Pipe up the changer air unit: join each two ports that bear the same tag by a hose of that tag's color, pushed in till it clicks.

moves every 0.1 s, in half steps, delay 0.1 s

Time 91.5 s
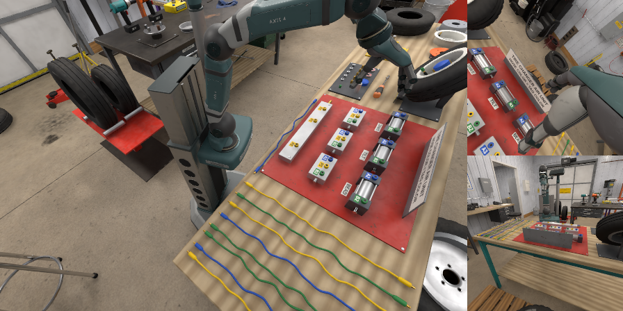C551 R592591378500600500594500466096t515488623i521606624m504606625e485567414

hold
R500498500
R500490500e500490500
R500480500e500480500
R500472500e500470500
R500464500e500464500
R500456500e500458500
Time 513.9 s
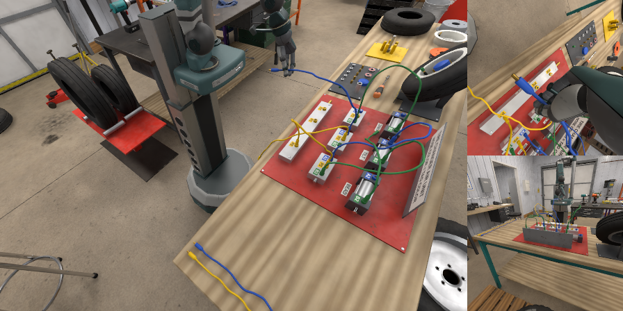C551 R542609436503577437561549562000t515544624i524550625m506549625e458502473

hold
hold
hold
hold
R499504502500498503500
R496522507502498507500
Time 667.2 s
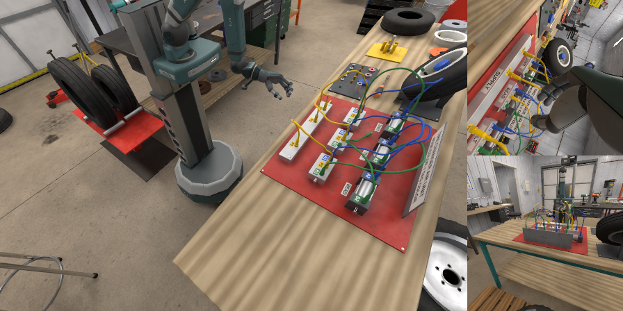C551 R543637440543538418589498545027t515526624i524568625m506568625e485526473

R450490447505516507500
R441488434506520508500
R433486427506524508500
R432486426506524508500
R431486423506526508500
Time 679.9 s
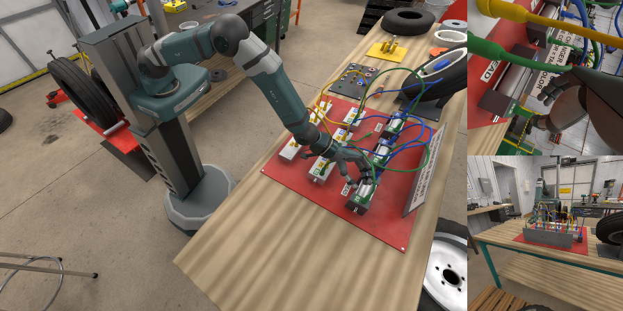C551 R590652338531550419593500536027t515526624i524568625m506568625e494558396

R510514469
R508506473500502500500
R507500480500502500500
R503500486i500499499
hold
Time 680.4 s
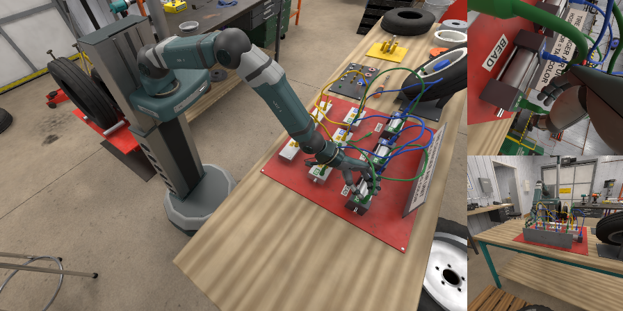C551 R592654331529550418594500534027t515526624i524569626m506568625e495564393

R500498497
Rt500504500i500495500m500495500
hold
Rt500504500m500495500
Rt500504500i500495500m500495500
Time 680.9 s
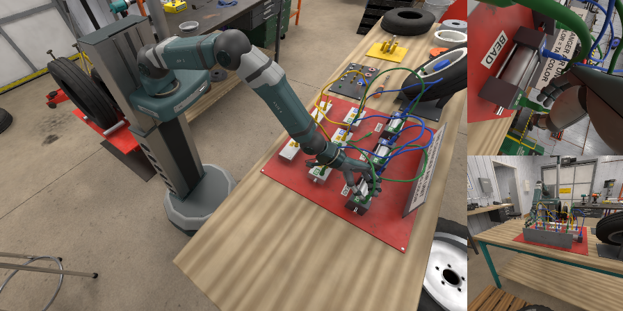C551 R592654330529550418594500534021t515528624i524564625m506565625e494564393

Ri500495500m500495500
Rt500503500i500495500m500495500
Rt500504500i500494500m500494500
Rt500504500i500499500m500495500
Rt500504500m500494499
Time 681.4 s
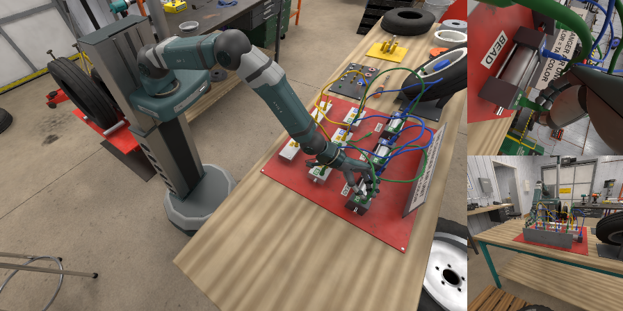C551 R592654330529550418594500534010t515533624i524559626m506557626e494564393

Rt500499500m500494499
Rt500501499i500497499m500498499
Rt501511497i499492498m499493497
Rt502522492i498488496m499489494
Rt503528489i497485494m499486492
hold
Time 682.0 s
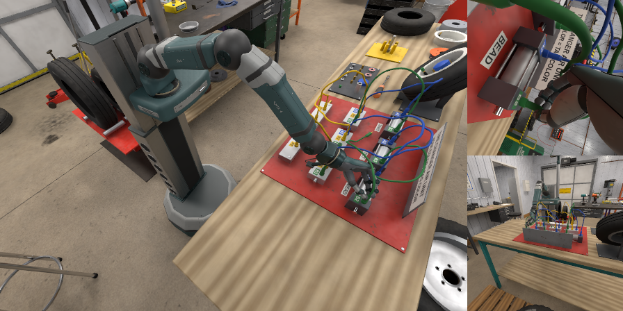C551 R592654330529550418594500534004t515536624i525557626m507555626e495564393

R499502499
Rm495486493
Rt503527488i495485494
Rm497485492
Rt504525490i496486495m501487493
Rt504522491i497487495m501488494
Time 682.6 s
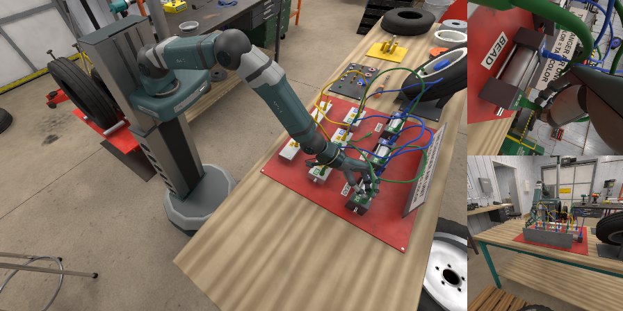C551 R592654330529550418594500534003t514537624i524556626m504554625e494564393

hold
Rt504524490i497486494m501487493
hold
Rt504526489i497485494m501486493
R499498496
R499496496
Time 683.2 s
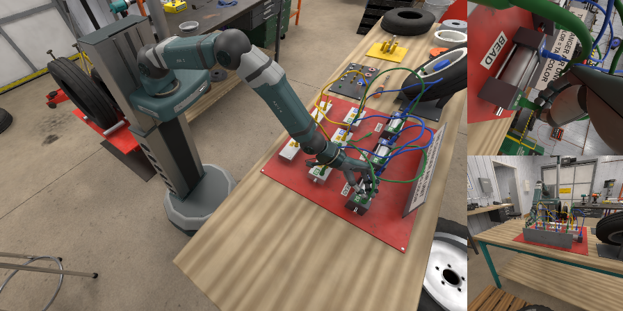C551 R593654330529550418594500534003t516537624i525556626m508554626e495564393

R499496499t502528488i495484494m495485492
R499494499
R497492497
R497490497
hold
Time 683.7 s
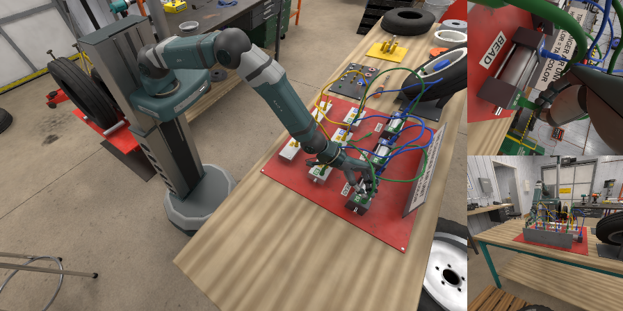C551 R592654330529551419594501534004t516537624i523556626m509554626e494564393

hold
R499488496
R499486496
R497484497
hold
R500494497
hold
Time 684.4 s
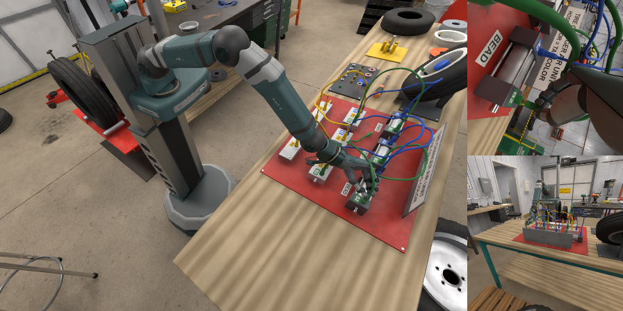C551 R592651330529550418594500534003t516537624i523556626m509554626e494562393

R501498499
hold
hold
hold
R500494500
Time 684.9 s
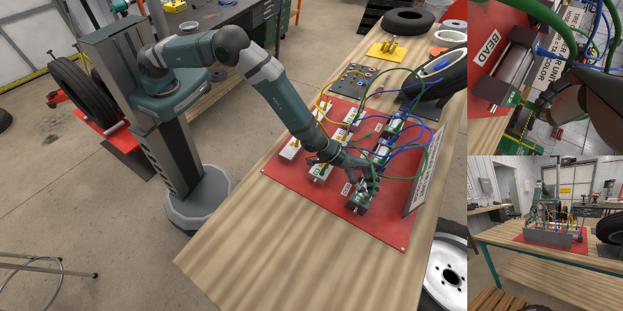C551 R592651330529550418594500534003t516536624i523556626m509554626e494562393

R499484499
R499474499
R493468495499500501500
R484468488494500503500
R471470478490500507500
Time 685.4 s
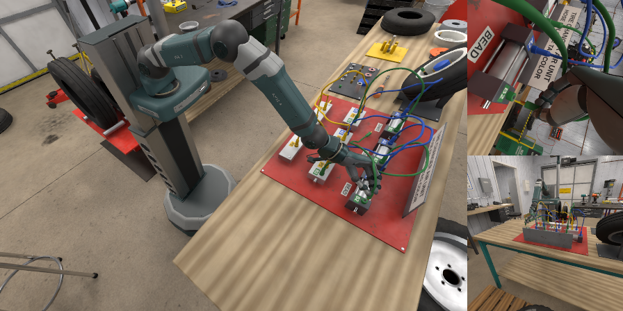C551 R592646330529550418594501534003t516536624i523556626m509554626e493558394

R460476469487500509500
R454480461483500511500
R452482460481498512500
R451484461484500512500
R451484461485500511500
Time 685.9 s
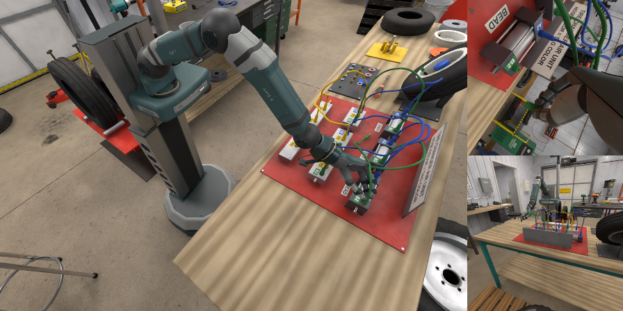C551 R582640322526541413593513534003t516536625i523556626m509554626e488551391

R451486461485500511500
R449484460485500511500
R447484459487502512500
R444482456488502511500
R440482455488504511500
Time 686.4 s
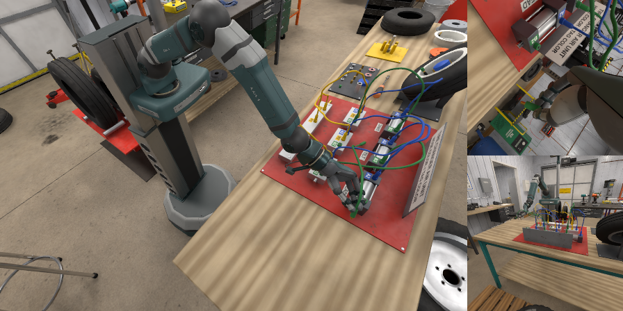C551 R569635312522531408591526531003t516536625i523556626m509554626e482546388

R438482453488504511500
R438482453490506509500
R440484455491506511500
R437484455491506511500
R437484455491506511500
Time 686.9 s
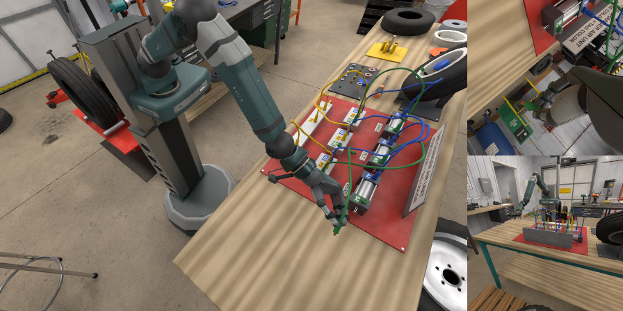C551 R553631300516524404589538524003t516536625i523556626m509554626e475541384

R438482453493506510500
R438484453493506510500
R438482453493506510500
R438482456493506510500
R438482456494506511500
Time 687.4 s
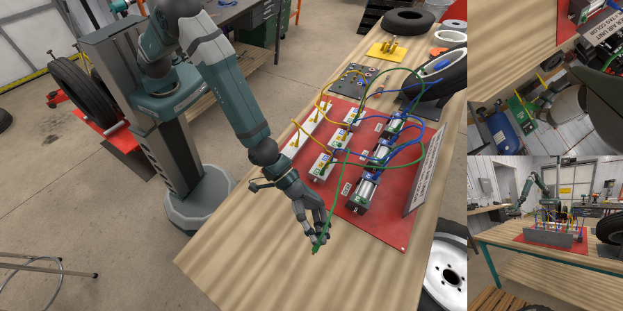C551 R537626288509517402586548517003t516536625i523555626m509554626e468537381

R437482455492506512500
R440482455492506512500
R442486458493506510500
R449486462494506508500
R460490471495504507500
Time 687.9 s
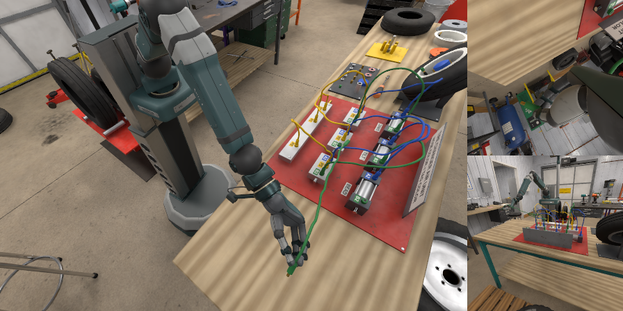C551 R521621277503511401582557509003t516536625i523555626m509554626e461534378

R471492480498504504500
R486496491500502503500
hold
R499500499
hold
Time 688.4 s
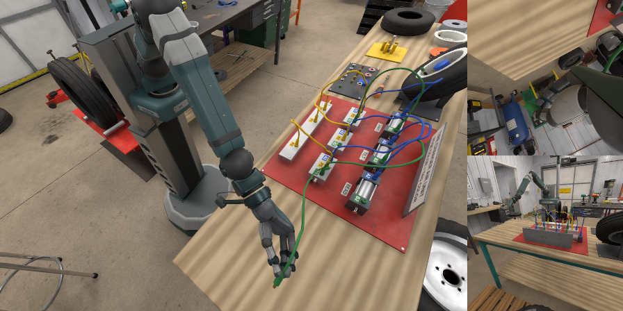C551 R515619273501510400580560507003t516536625i523555626m509553626e459534377

hold
hold
hold
hold
hold
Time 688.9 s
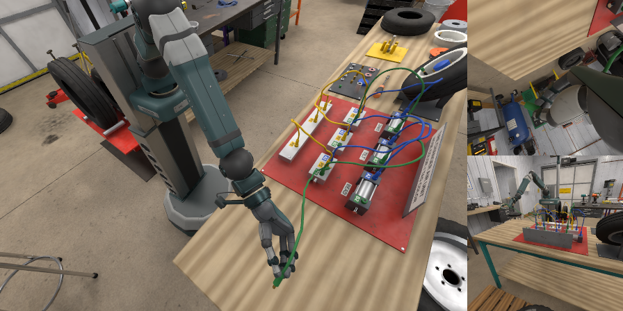C551 R515620273501510400580560506003t516536625i523555626m509553626e459534377

hold
hold
R499498501
R490498512501500499500
R479498527503502500500t502525490i498486495m496487494
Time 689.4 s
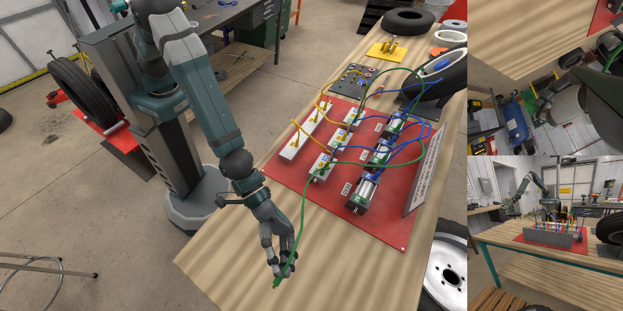C551 R515619273501510400580560506003t516536625i523555626m509553626e459534377

R467498541506502500500t502521493i499488496m497489495
R460500551507504499500
R455500555508504500500t501515495i499495498
R454498556508504500500t500514495m499488494
R454498556508504500500t499509497i499498499m498491496
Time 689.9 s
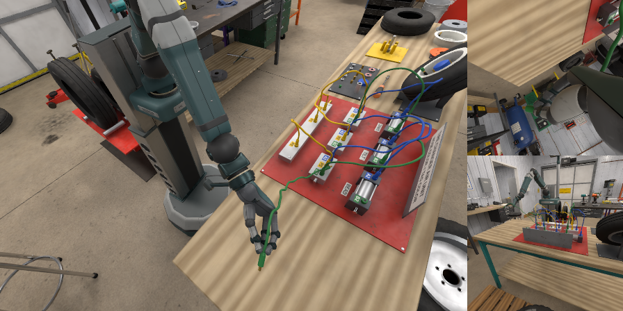C551 R505619285498515401580560508000t517540624i523549624m508555627e455526383

R452498555508504500500t499506498i500499500m499492497
R454498553510506499500m499492496
R454498553510506499500
R454496553511506500500t499507498
R454494553514508501500m499492496
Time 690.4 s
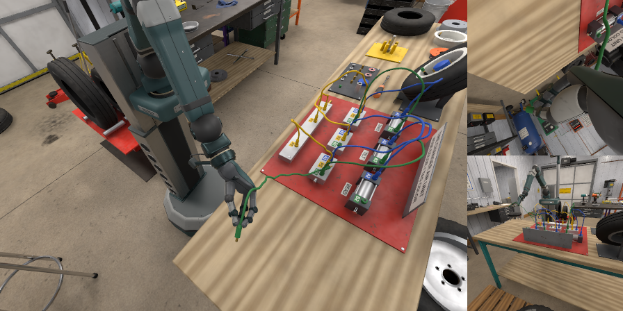C551 R493619300494523403581559509000t517539624i523550625m507554627e448517391

R452492552516508499500
R452490552517510501500
R452490552518510499500
R454488553518512499500
R452488552521512500500
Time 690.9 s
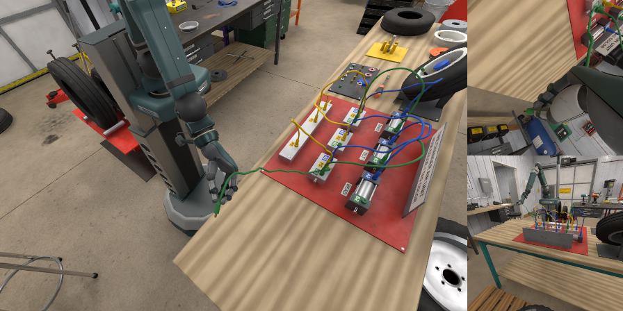C551 R481617315487537408582557511000t516539625i523549625m507554627e440509403

R454486550523514501500
R454486548524516500500
R454486548525516501500
R454484548525518501500
R454484550525518501500
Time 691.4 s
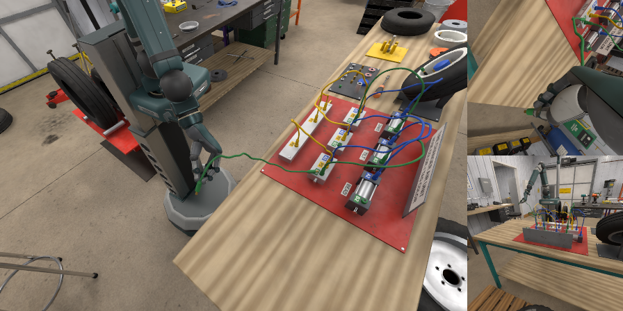C551 R468615329475555420583555512000t516539625i523549625m507554627e432504417

R457484545523518501500
R462488538520516501500
R472492528514512501500
R479494519511510500500
R488496508
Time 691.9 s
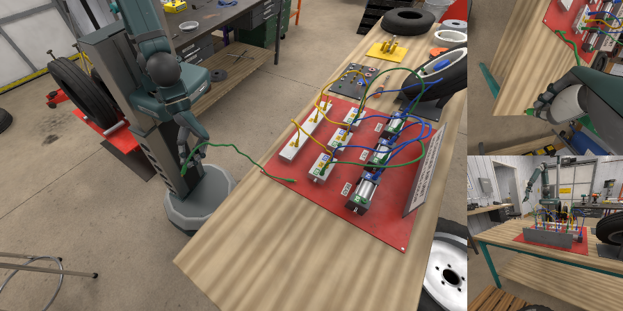C551 R458612340465567435584553510000t516539625i523549625m507554627e425502428

R496498501
hold
hold
R500500500
hold
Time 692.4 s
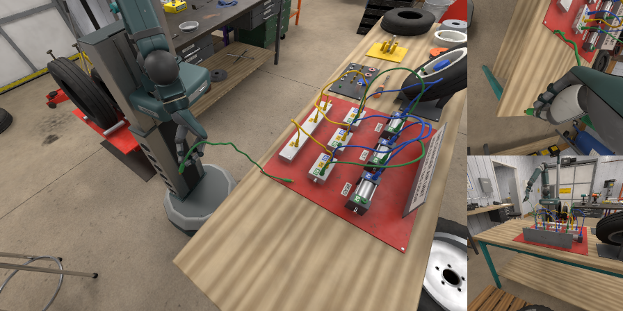C551 R457612340464568437584553509000t516539625i523549625m507554627e425502429

R497492500501504499500
R492478500506514495500
R485460498509526492500
R478446496512538486500
R472436496513544485500
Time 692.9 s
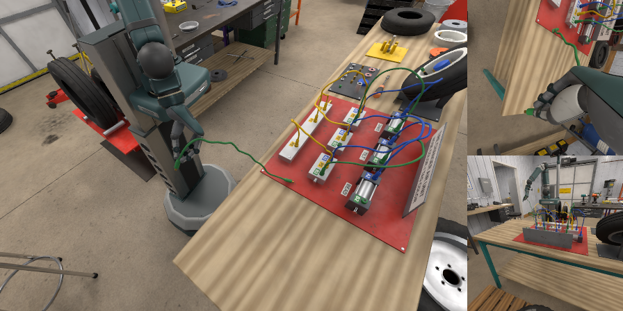C551 R455606340459573445587549500000t516539625i523549625m507554627e423502432

R469434496513546485500
R471434494513546485500
R469434493513548485500
R468434494512548486500
R468436494512548486500
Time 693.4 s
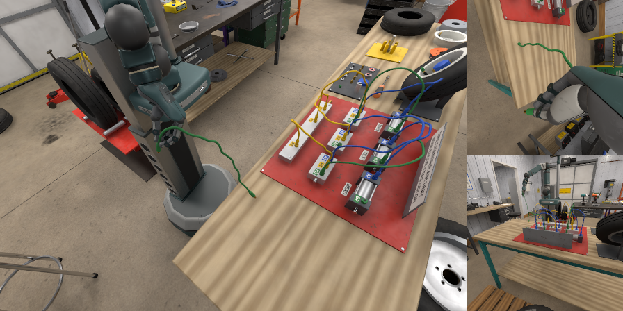C551 R447589341452584474586539467000t516539625i523549625m507554627e421502439

R468436494512548486500
R465436494512550486500
R465438494510548488500
R468444494509544489500
R475454496507536490500t499508497
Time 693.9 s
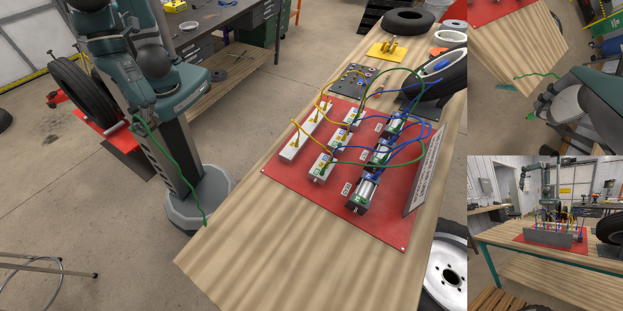C551 R440572341458591503569535436000t516539624i523549625m507554627e421502440

R480466496505526493500t500509497i499498499m499492496
R487480498503516497500t500510497i499497499m499491496
R492492500t499508497i500498499m499492496
Rt499507498m499493497
hold
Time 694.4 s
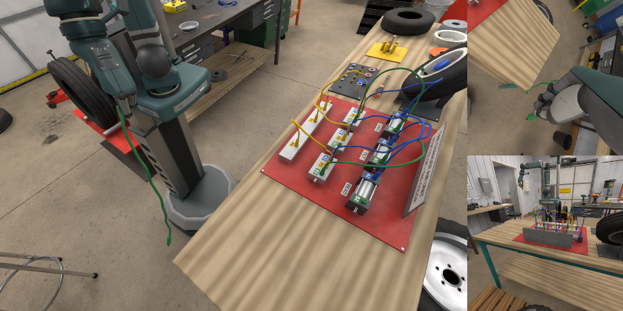C551 R436566341463592513559534427000t517539624i523549625m507553627e422502440

hold
hold
hold
hold
hold
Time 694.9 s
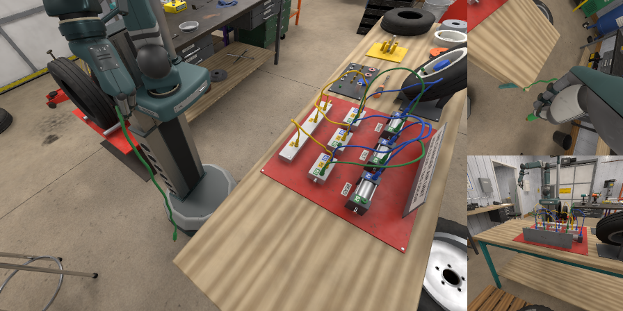C551 R436566341463592513559534427000t517539624i524549625m506553627e422502440

hold
hold
hold
hold
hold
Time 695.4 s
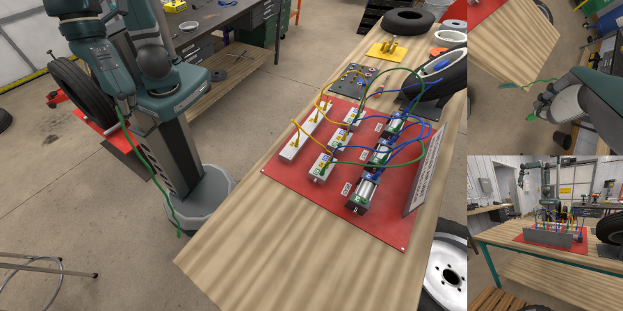C551 R436566341463592513559534427000t517539624i524549625m506553627e422502440

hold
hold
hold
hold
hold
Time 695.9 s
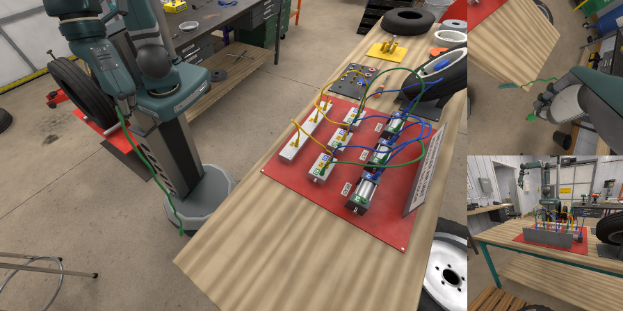C551 R436566341463592513559534427000t517539624i524549625m506553627e422502440

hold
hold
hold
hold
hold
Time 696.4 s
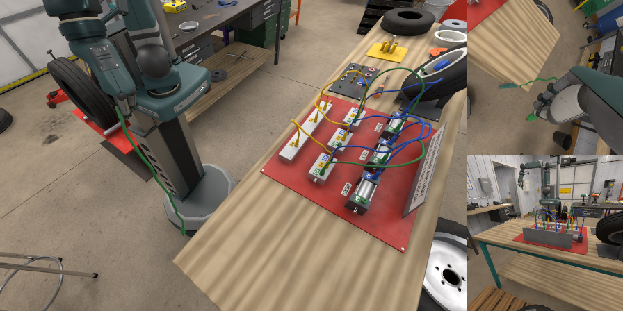C551 R436566341463592513559534427000t517539624i524549625m506553627e422502440

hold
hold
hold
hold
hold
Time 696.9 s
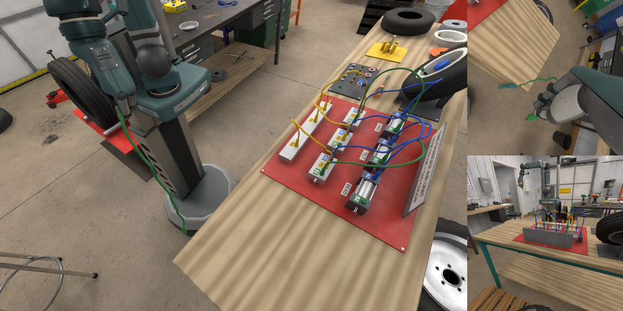C551 R436566341463592513559534427000t517539624i524549625m506553627e422502440

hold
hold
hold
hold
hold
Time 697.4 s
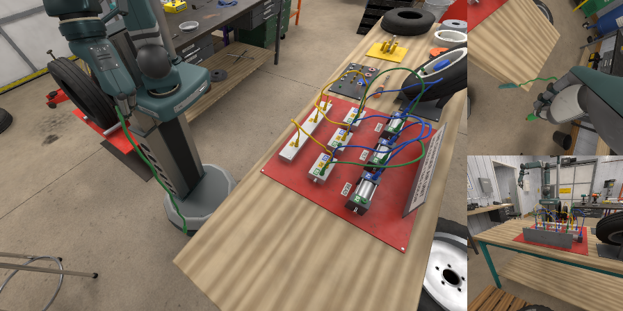C551 R436566341463592513559534427000t517539624i524549625m506553627e422502440

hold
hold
R501502501502514496500
R503504503505528490500
R504508507508544488500
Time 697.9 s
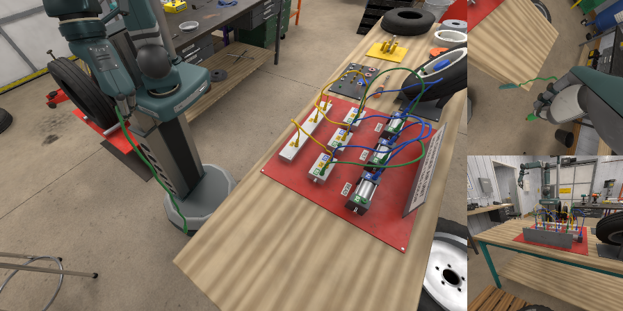C551 R436567341466592517554534423000t517539624i524549625m506553627e422502440

R504510510511554485500
R502510511512558484500
R502510511511560485500
R502512511511560485500
R501514513509560486500
